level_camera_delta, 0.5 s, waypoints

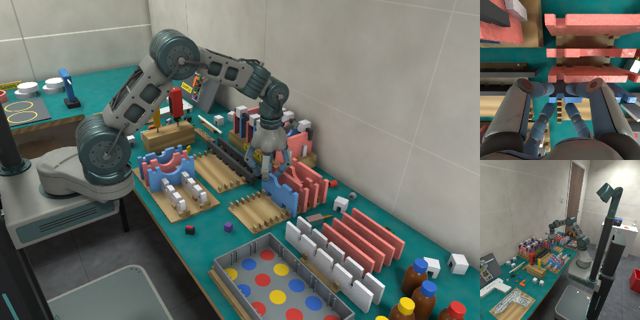R 89 608 912, 0 100 0, -20 0 -98, 37, tips 0 -28 158, 28 0 158, 0 28 157, -28 0 157. Base. Camera 699, 0 53 85, 100 -1 0

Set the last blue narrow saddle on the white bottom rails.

R500502500500500499492t500505500i495500500m500496500r504500500 B500500500
